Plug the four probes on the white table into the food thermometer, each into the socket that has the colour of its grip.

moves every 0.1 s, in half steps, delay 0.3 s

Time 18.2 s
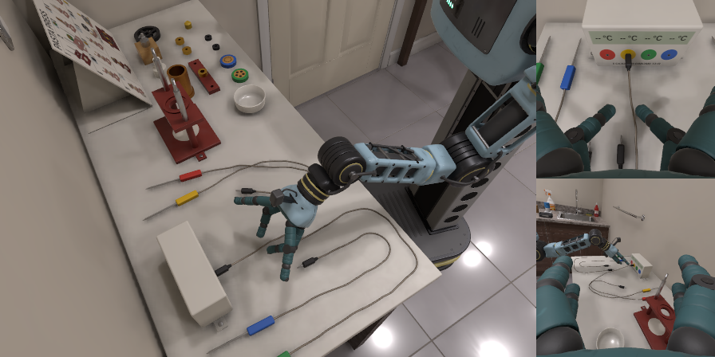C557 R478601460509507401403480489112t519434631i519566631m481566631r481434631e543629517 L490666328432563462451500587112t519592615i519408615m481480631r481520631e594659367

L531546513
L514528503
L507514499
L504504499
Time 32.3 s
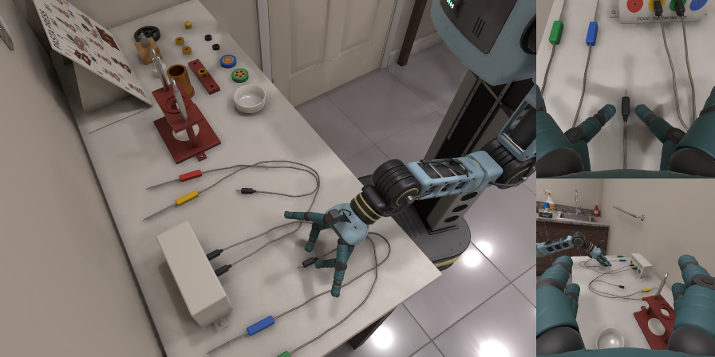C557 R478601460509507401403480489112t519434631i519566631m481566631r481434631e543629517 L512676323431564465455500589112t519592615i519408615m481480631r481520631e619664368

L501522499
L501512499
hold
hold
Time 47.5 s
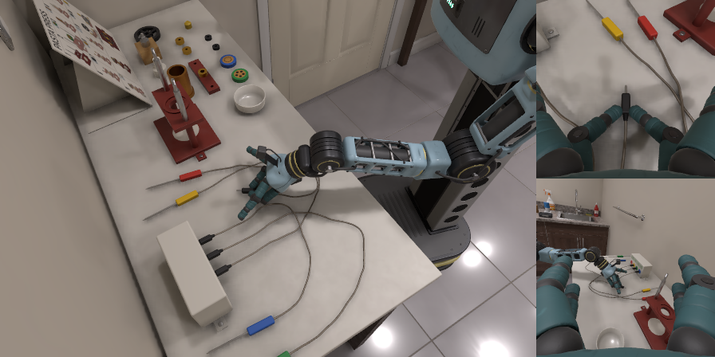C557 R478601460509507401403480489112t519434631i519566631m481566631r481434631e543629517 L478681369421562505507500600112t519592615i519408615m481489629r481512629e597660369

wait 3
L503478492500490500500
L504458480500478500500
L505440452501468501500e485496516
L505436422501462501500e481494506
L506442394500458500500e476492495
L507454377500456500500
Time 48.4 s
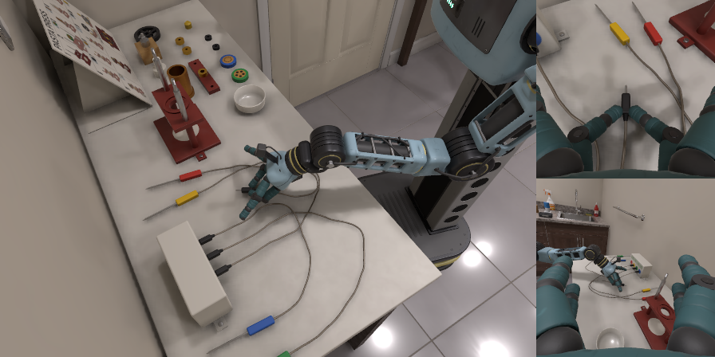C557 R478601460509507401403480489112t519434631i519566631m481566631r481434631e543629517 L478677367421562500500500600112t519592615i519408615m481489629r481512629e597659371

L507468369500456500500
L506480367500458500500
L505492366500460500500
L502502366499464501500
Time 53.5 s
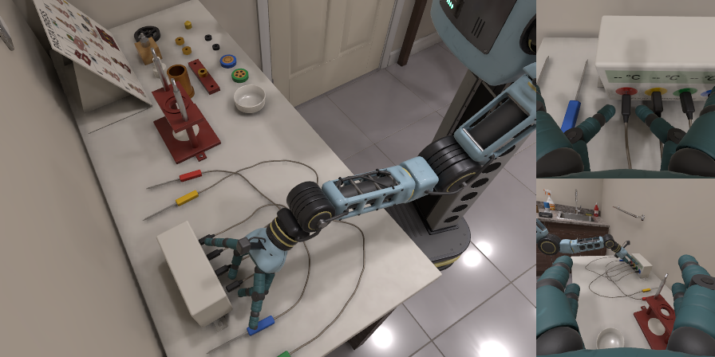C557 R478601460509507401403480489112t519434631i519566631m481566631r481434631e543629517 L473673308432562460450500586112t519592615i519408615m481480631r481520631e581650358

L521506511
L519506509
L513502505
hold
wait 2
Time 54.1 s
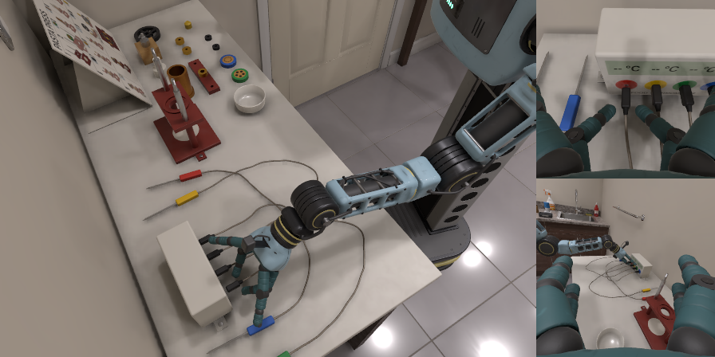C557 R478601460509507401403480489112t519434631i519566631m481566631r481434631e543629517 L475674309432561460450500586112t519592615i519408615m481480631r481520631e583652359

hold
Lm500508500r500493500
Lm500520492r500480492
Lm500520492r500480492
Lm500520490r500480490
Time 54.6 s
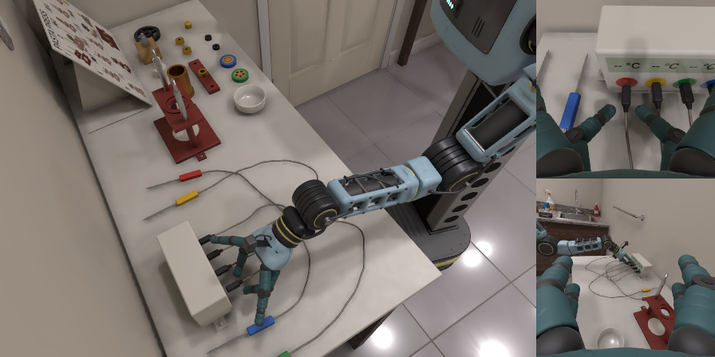C557 R478601460509507401403480489112t519434631i519566631m481566631r481434631e543629517 L475674310432562460450500586112t519592615i519408615m481481631r481520631e584652359

Lm500519489r500481489
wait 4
L496500496
L490502492
L485504489
L481504488
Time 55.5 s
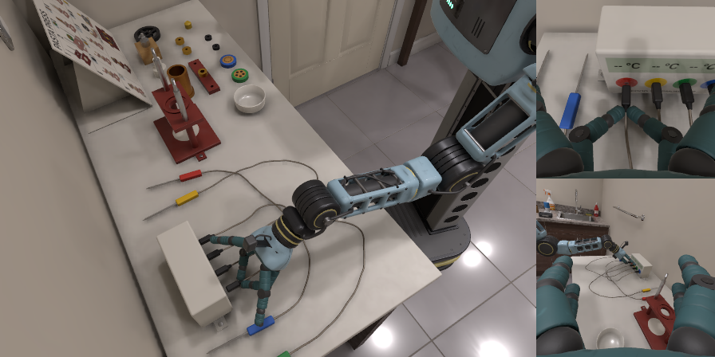C557 R478601460509507401403480489112t519434631i519566631m481566631r481434631e543629517 L475674310432562460450500586112t519592615i519408615m481492628r481509628e584652359

L481502488
L484502488
hold
hold
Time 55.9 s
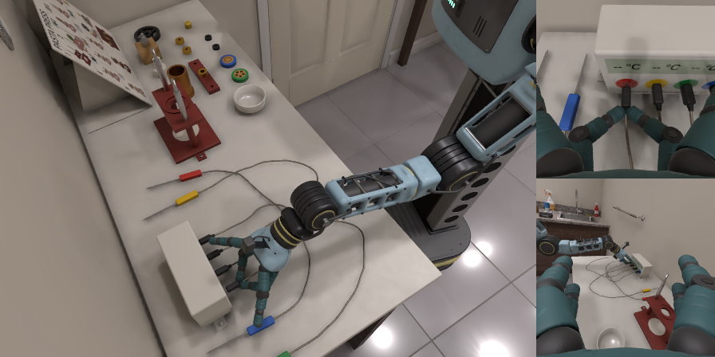C557 R479601460509507401403480489112t519434631i519566631m481566631r481434631e543629517 L474675309433562460449500586112t519592615i519408615m481492627r481509627e581651358

hold
L499498496
L506496500
hold
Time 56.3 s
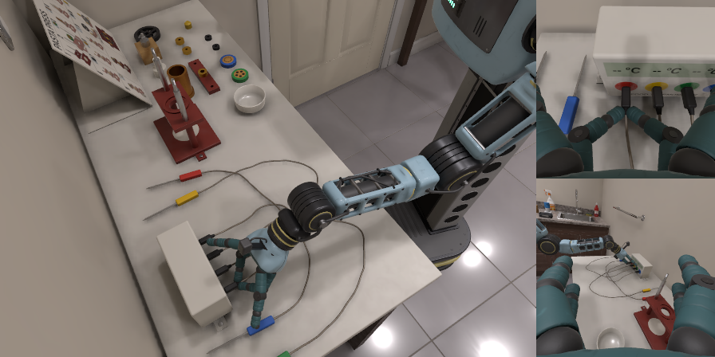C557 R479601460509507401403480489112t519434631i519566631m481566631r481434631e543629516 L474675309433562460450500586112t519592615i519408615m481492627r481509627e581650358

L506498500
hold
hold
hold
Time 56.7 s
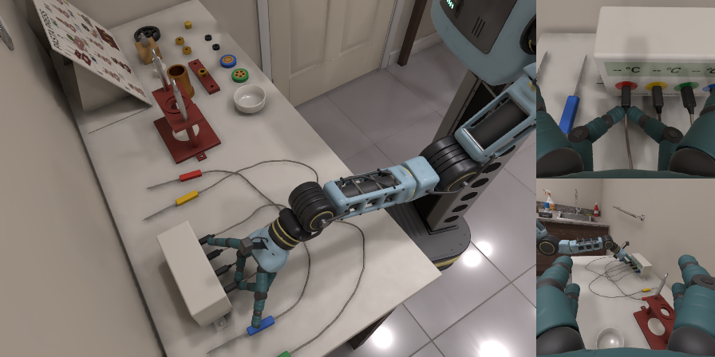C557 R478601460509507401403480489112t519434631i519566631m481566631r481434631e543629516 L474674309432562460450500586112t519592615i519408615m481492627r481509627e582651358

Lm500501498r500498498
Lm500491498r500509498
hold
L503498500m500491497r500508497
Lm500491502r500509502
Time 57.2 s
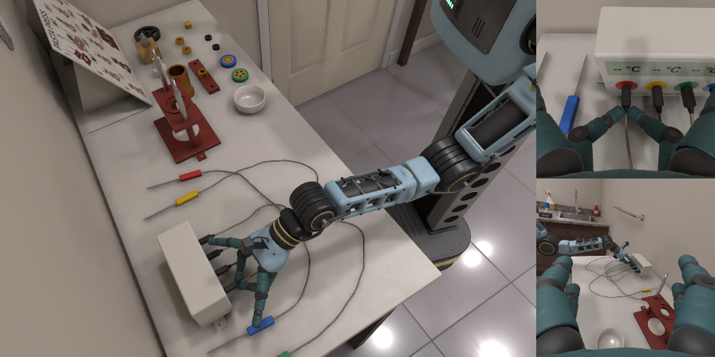C557 R478601460509507401403480489112t519434631i519566631m481566631r481434631e543629517 L474674309432562460450500586112t519592615i519408615m481491627r481510627e582652359

Lm500496504r500504504
Lm500501504r500499504
Lm500501504r500498504
Lm500500503r500499503
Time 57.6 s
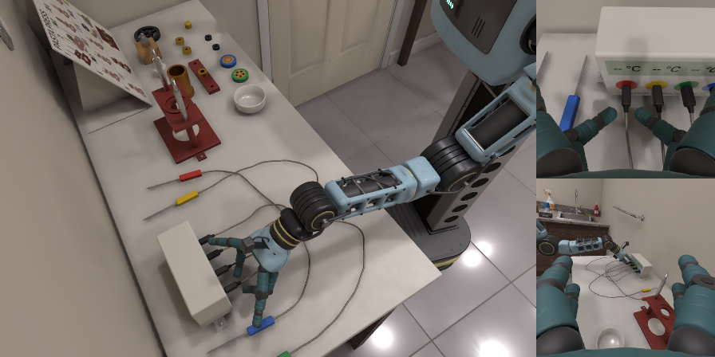C557 R478601460509507401403480489112t519434631i519566631m481566631r481434631e543629517 L474674309432562460450500586112t519592615i519408615m481481626r481520626e583652359

hold
hold
hold
L514480506
L529460514
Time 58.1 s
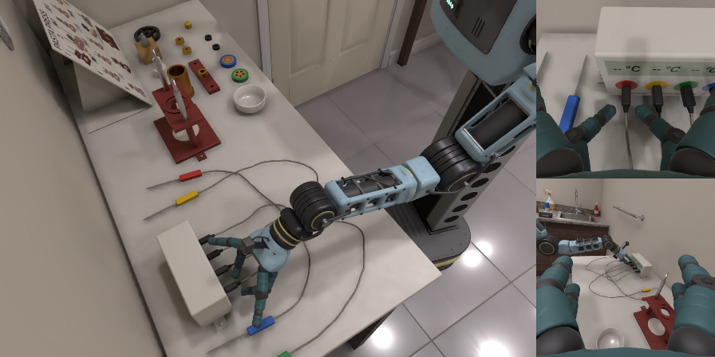C557 R478601460509507401403480489112t519434631i519566631m481566631r481434631e543629517 L474674309432562460450500586112t519592615i519408615m481480631r481519631e583652359

L550432525e528518510
L566416534
L573410539
L570416539
L559432532
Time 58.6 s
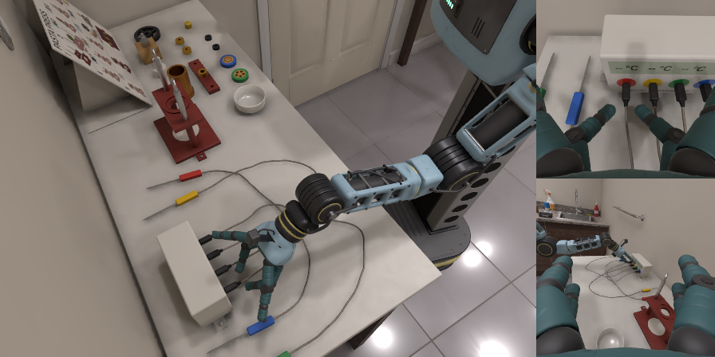C557 R478601460509507401403480489112t519434631i519566631m481566631r481434631e543629517 L478669311432561460449500586112t519592615i519408615m481480631r481520631e585653360

L544448525
L528470513
hold
L506496500
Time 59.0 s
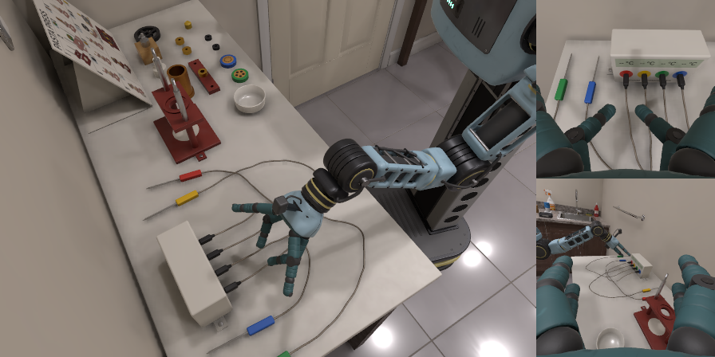C557 R478601460509507401403480489112t519434631i519566631m481566631r481434631e543629517 L489654318432561460450500586112t519592615i519408615m481480631r481520631e590657363

hold
hold
hold
hold
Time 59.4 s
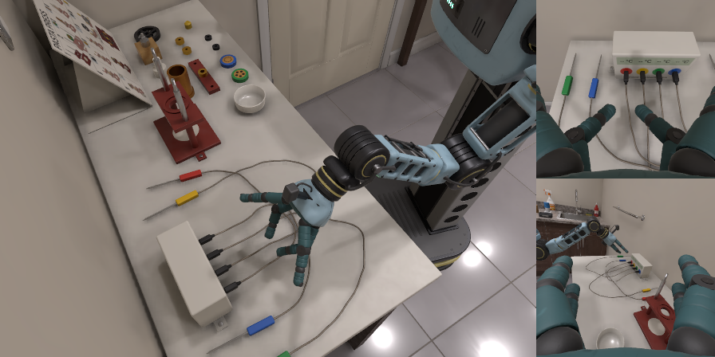C557 R478601460509507401403480489112t519434631i519566631m481566631r481434631e543629517 L493651320432561460450500586112t519592615i519408615m481480631r481520631e591657364

hold
hold
hold
hold
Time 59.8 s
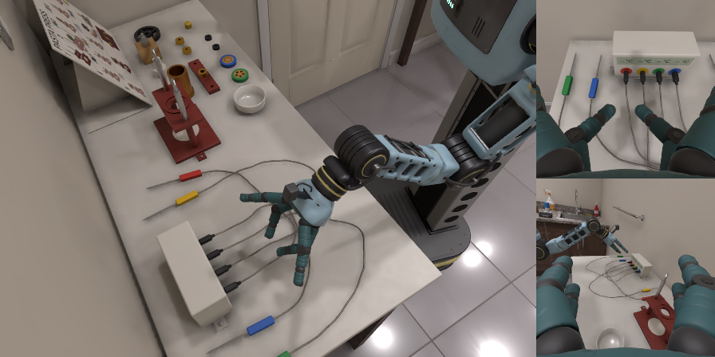C557 R478601460509507401403480489112t519434631i519566631m481566631r481434631e543629517 L493651320432562460450500586112t519592615i519408615m481480631r481520631e591657364

hold
hold
hold
hold
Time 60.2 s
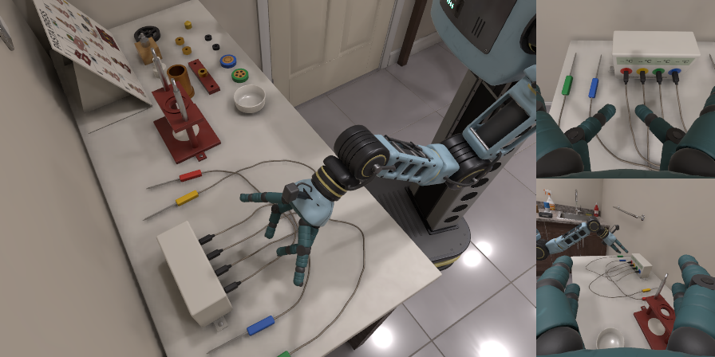C557 R478601460509507401403480489112t519434631i519566631m481566631r481434631e543629517 L493651320432562460450500586112t519592615i519408615m481480631r481520631e591657364

done
